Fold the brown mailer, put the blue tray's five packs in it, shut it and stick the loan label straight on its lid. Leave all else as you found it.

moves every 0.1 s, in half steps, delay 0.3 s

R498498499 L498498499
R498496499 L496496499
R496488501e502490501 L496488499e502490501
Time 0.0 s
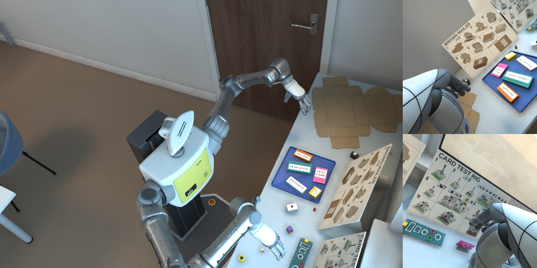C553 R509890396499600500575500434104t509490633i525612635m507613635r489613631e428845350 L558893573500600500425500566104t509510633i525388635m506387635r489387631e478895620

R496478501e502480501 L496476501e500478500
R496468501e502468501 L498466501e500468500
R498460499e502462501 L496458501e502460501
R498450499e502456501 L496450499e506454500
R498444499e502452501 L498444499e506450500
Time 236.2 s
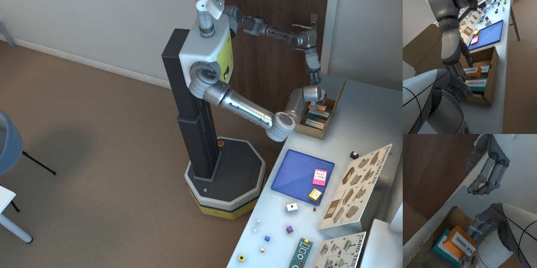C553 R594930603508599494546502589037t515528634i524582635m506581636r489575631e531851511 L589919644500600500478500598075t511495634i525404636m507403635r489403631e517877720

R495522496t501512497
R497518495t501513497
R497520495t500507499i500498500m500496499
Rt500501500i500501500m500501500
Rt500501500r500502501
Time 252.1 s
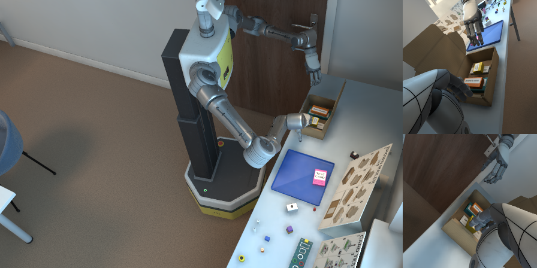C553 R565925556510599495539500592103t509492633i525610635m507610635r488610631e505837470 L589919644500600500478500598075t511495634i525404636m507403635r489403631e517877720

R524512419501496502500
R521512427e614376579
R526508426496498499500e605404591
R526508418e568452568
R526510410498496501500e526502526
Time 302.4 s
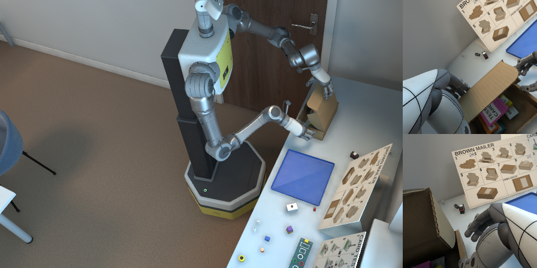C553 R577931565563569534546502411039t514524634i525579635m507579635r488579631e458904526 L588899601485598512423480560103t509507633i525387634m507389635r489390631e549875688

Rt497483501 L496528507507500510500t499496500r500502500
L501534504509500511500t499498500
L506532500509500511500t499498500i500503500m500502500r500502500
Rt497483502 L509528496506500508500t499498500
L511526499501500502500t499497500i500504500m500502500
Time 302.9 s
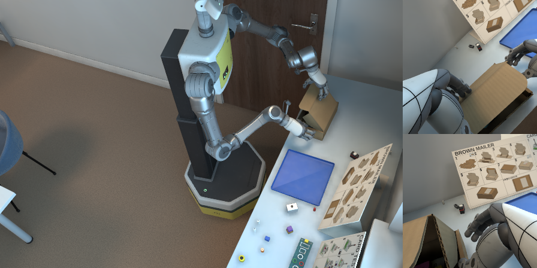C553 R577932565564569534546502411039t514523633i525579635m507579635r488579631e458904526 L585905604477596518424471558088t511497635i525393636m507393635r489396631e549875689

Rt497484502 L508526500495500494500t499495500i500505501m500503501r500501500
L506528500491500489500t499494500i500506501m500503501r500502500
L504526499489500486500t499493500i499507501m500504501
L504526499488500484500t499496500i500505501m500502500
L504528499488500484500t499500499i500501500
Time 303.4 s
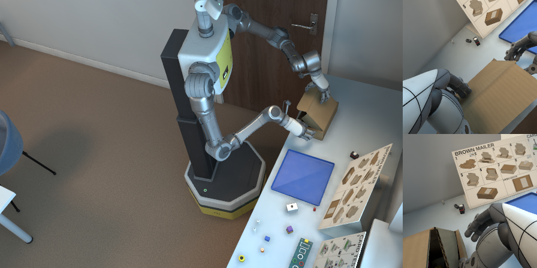C553 R577931565563569534546502411039t514524634i525579635m507579635r488579631e458903526 L587910603476595519425469558084t511494635i525395636m507395635r489398631e548876688

L502526499489500486500t499500500m500499500
Rt497482500 L500524500491500487500t499501500
L499522502491500487500t499499500
L499520502491500489500t499498500
L499514502494500492500t499498500
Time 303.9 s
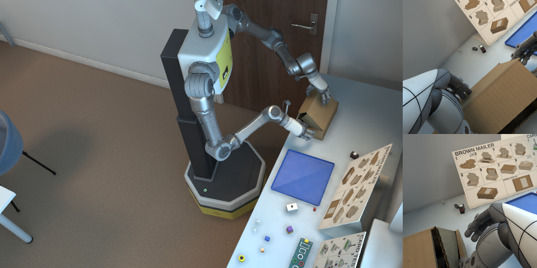C553 R577931565563569534546502411038t514524634i525579635m507579635r488579631e458904526 L589915602490599507421488561082t511494635i525396636m507397636r489399631e539881693

hold
hold
hold
L498502501506500508500
L496496501514500517500
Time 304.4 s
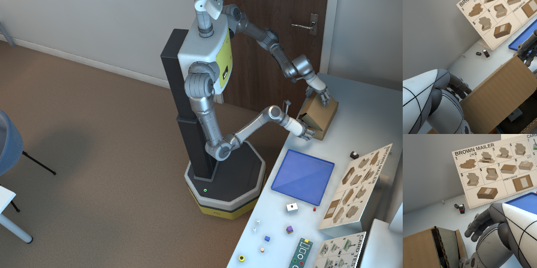C553 R577932565563569534546502411039t514524633i525579635m507579635r488579631e458904526 L590918602498600502421497561083t511495635i525395635m507396636r489399631e535883695

L496492499517500522500t499498500i500504501
Rt497483502 L496490499518500524500t499498500
L499494498518502524500t499498500
L501500496519502522500t499498500m500505500
Rt497484501 L504508495512500516500t499498500i501508501
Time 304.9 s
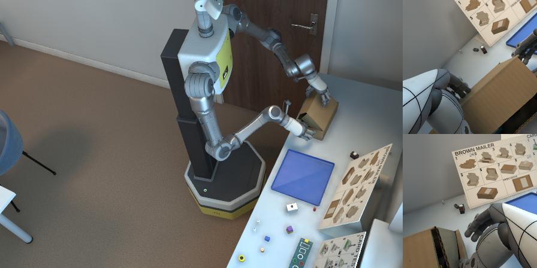C553 R577932565563569534546502411040t514523633i525579635m507579635r488579631e458904526 L589916602488599510421485560087t511496635i524392635m506393635r489399631e542880691

L504516495504500507500t499497500i501507501
L501522498497502497500t499496500i501505501
L498526501494502492500t500495500i501502501m500501501
L498526501494502492500t500496501
R499524504495500503500 L499526502495500494500t499497501i500503501
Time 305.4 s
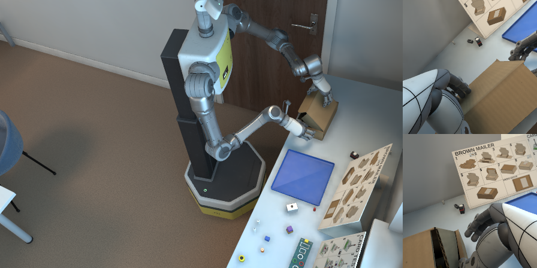C553 R577931565563569534546502411039t514524634i525579635m507579635r488579631e458903526 L590915601478596518424472558086t511498634i524395635m506395635r489399631e547877686

L499524502497500497500t499498500
L499524502497500497500t500496500
L497530503494500492500t500495500m501502500
L494536505489500486500t500495500
Rt497483500 L492536506489502486500t500496500
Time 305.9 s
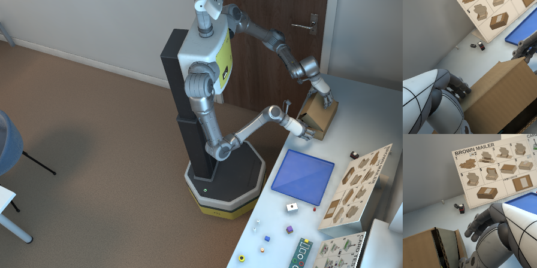C553 R577931565563570534546502411039t514524634i525579635m507579635r488579631e458904526 L591918600486598511422482560087t511497635i525394635m506394635r489399631e543880689

L490534507491502489500t499498500
Lt499499500i500505501r500501500
L493524504501500502500t499501500m500503501
Li501505501m500503501
hold
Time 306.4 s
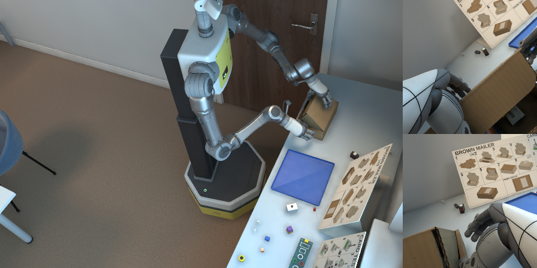C553 R577932565563570534546502411039t514524633i525579635m507579635r488579631e458904526 L592922600499600501421499561089t511497634i524391635m506393634r489398631e534885693

L494518505
Lt500496501i500507502m500504501
L494502505506500508500t500495501i500508502m500505501
Rt497484502 L494478505507500510500t500493501i500509502
L495466503511500518500t500494500m500506501
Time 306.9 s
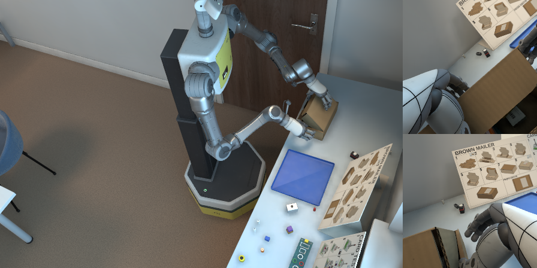C553 R577932565563570534546502411039t514523633i525579635m507579635r488579631e458904526 L591923600501600500421501561093t510500634i524390634m506392634r489397631e533885694

L493462502518502524500t500494500
L499472498523502530500t499496500
Rt498486501 L506480493526502533500t499495501
L511484491525502534500t499495500e572458446
L511486491527502535500t500493500
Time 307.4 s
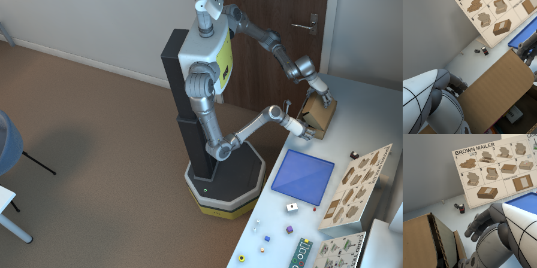C553 R577931565563570534546503411041t514522634i525579635m507579635r488579631e458904526 L590917601489599509421486560091t511498634i523390634m506392635r489398631e542880690

R496512501t498487500 L511488491521502527500t499494500r500502500
R494496498 L509492492513502514500t499494500i501507501m500504500
R490490499t498488500 L503498497505500506500t500494501i500507501
R487492500t499493500 L498498501t500494501i500505501r500501500
R489500501t501508500 Lt500496500i500503500m500501500
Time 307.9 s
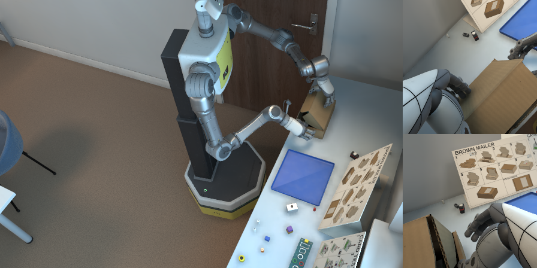C553 R577931565563570534545503411042t514520634i525579635m507579635r488579631e458904527 L592913600465590527429455555086t511498634i524395635m506396635r489401631e555872678

R494512500t502512500 Lt500498500r500501500
R498518499 Lt500499500i500503500
R498522499t501507499 Lt500499500m500501500
R499524498t501507499 Li500502501
Rt501507499
